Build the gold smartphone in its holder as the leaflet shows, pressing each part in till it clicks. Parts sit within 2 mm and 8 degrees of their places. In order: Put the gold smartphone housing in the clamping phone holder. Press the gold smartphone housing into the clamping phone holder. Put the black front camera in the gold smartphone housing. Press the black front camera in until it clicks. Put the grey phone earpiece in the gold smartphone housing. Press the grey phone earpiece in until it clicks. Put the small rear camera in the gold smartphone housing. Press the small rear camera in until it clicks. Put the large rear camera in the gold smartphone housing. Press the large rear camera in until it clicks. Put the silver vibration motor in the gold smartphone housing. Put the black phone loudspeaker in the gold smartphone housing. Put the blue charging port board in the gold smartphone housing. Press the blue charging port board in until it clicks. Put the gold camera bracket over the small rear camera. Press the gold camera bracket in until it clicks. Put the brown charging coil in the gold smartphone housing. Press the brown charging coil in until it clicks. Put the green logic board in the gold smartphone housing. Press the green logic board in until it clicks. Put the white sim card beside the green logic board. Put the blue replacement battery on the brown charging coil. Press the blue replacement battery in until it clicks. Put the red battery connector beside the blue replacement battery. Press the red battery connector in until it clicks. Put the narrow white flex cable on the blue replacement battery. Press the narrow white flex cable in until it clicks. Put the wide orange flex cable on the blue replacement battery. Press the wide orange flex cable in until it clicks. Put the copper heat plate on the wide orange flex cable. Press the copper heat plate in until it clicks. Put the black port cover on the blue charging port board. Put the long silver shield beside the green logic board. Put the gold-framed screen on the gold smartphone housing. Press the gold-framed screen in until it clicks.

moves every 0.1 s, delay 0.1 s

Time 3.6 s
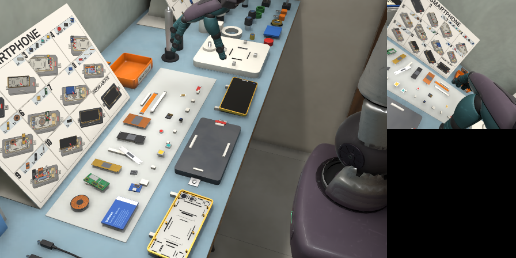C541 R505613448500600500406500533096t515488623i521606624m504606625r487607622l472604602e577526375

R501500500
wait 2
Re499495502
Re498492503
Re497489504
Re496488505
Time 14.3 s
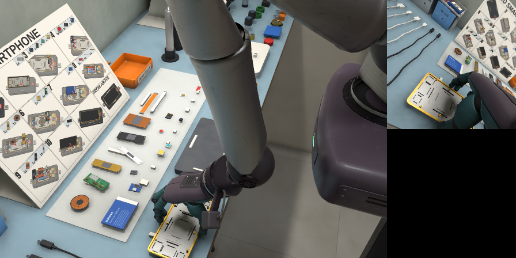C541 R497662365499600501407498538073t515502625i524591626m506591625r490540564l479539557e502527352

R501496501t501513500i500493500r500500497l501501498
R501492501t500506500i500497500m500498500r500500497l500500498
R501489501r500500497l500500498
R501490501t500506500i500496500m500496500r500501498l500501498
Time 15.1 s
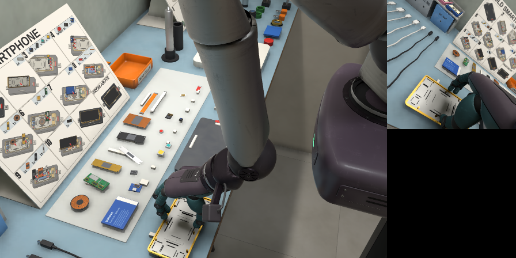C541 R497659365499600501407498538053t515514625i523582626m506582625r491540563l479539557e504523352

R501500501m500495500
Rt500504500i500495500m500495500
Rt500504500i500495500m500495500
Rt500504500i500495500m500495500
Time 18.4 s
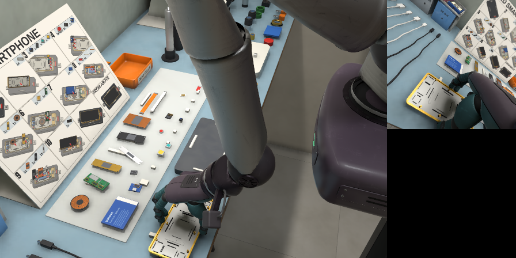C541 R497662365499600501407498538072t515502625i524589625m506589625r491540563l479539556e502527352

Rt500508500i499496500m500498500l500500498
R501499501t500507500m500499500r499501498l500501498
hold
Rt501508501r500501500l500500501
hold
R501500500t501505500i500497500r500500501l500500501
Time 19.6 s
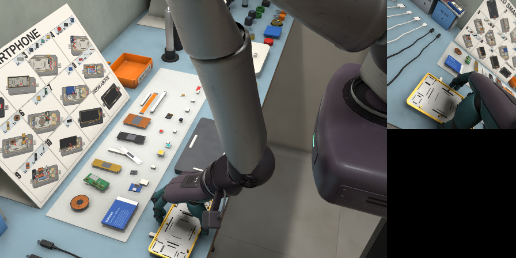C541 R497663365499600501407498538085t515495624i523596625m507596625r490541560l478541555e502527352

Rl500499504
Rt500501500r500500502l500499503
R502501501r500500502l500500502
R502503501r500500502
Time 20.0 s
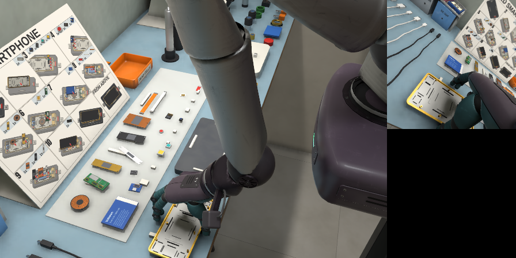C541 R497663365499600501407498538088t515495624i523599625m507598625r490541563l478539559e502527352

R502503501500499500500r500500502
Rl501500501
hold
Rr500500501
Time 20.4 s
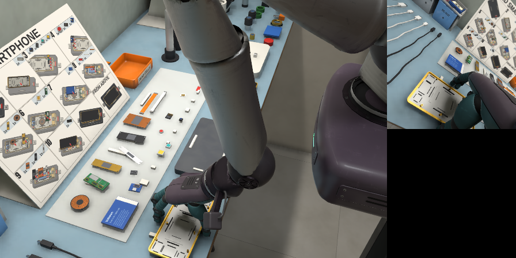C541 R497664365499600501407498537088t515495624i523599625m507598625r490541566l479539560e501528352

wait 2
Rt500506500i500494500m500495500
hold
Rt500505500i500494500m500495500
Rt500505500i500494500m500495500
Rt500501500i500498500m500495500
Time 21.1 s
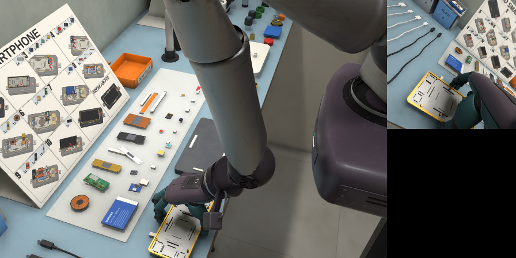C541 R497664365499600501407498537076t515500624i524592625m507591625r490541566l479539560e501528352

Rt500501500i500498500m500499500
Rt500508501i500496501m500498500r500500499l500500499
Rt500515501i500493501m500496500r500500497l500500497
Rt501518501i500492501m500493500
Ri499491500r500500497l501500497
R501498501t501516500r500500497l501501497
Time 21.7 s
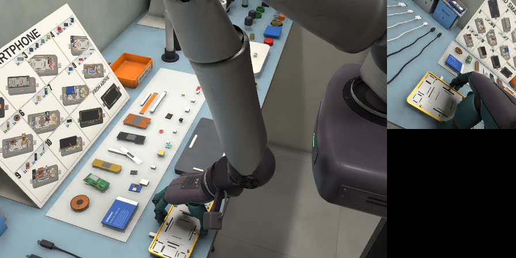C541 R497663365499600501407498537074t515502625i524591625m507592625r490541563l479539557e501528352

R501496501
R501492501r500500497l500500498
R501488500l500500498
R502488500r500501497l500500498
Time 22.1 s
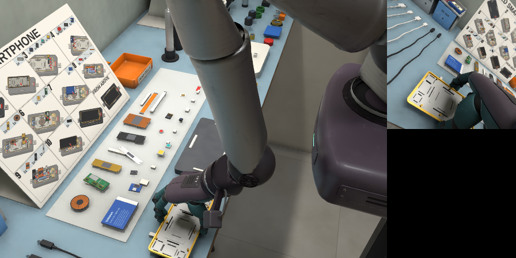C541 R497662366499600501407498537074t515502625i523591625m507592625r490541560l479540554e502526352

hold
Rr500501498l500501498
hold
hold
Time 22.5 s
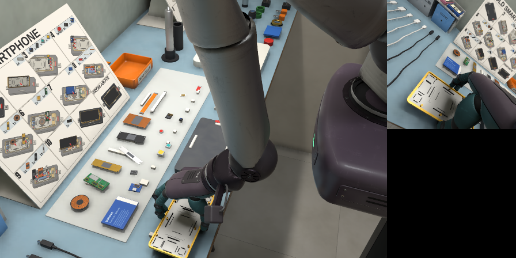C541 R497660365499600501407499537074t515502625i523591625m507591625r490542557l478541551e503524352

R502488508r499501499l500501499
R505479519
R510477537
R515484552500499500500
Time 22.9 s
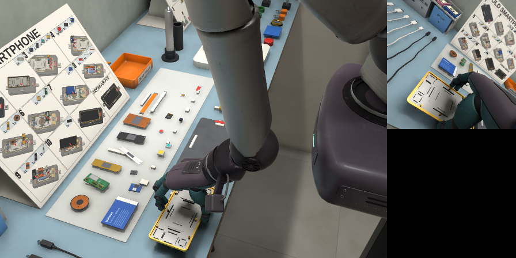C541 R499654371499600501407498537074t515502625i523591625m507591625r490542556l478542551e505518358

R518492563
R519497566499499500500
R520499566499499500500
R520500566500498500500
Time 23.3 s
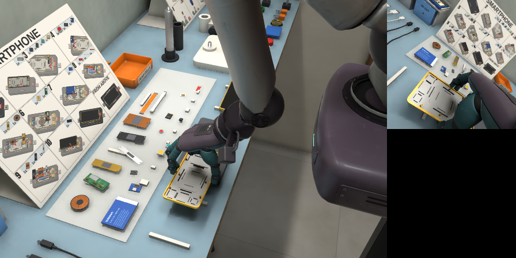C541 R505652395499600500407499536074t515502625i523591625m507591625r490542556l478542551e504519380

R519504565
R519509563500499499500
R515513550e506517543
R511515535e501519529
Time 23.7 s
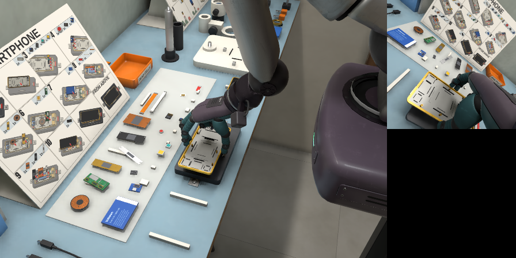C541 R511655417500600500406499534074t515502625i523591625m507591625r490542556l478542551e507523401

R506515517500499500500
R503513507
R501508501
hold
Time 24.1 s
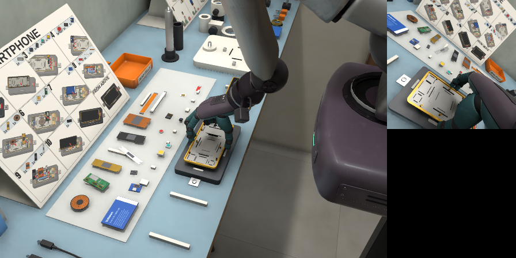C541 R512660422500600500406500533074t515502625i523591625m507591625r490542556l478542551e506529406

hold
Rt501512501i500494501m499495500r500501500
Rt500504500i500498500m500498500r500501500
Rt500499500i500501500m500501500r500499500
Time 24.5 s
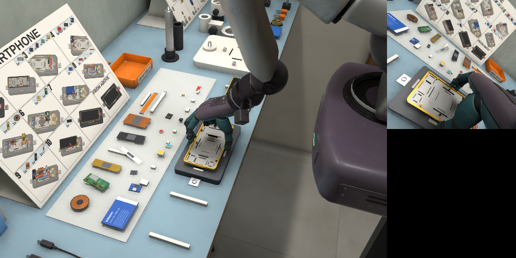C541 R512660422500600500406499533075t515501625i523591625m506591625r490543556l478542551e506529406

Rt500497500i500503500m500503500r500499500
Rt500496500i500505500m500506500
Rt500493500i500507500m500507500r500499504l500498504
Rt500496500l500499503
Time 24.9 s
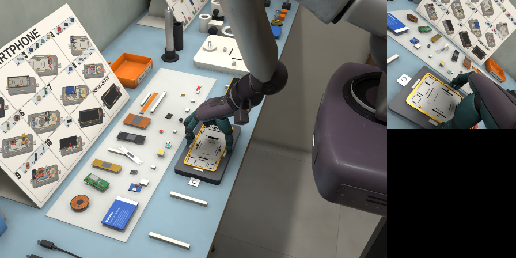C541 R512660422500600500406500533086t515496624i524597625m506597625r490542557l478541552e506529406

Ri500502500m500502500r500499507l501498505
Rl501499503
Rr500500504
R501499500r500500502l500500502
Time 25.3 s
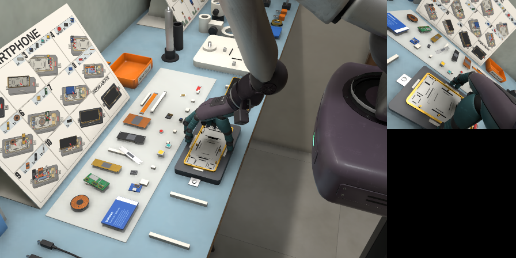C541 R512660422500600500406500533090t515494624i524599625m506599625r490541564l478539556e506529406

R501497500r500500502
R501494500l500500502
R501491500
R503490499l501500501
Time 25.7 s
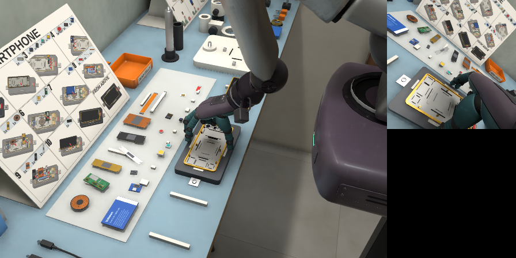C541 R512658422500600500406499533090t515494624i524599625m506599625r490540566l478539559e507527405

R513495495l501500501
R524501491
R532505488
R532506488
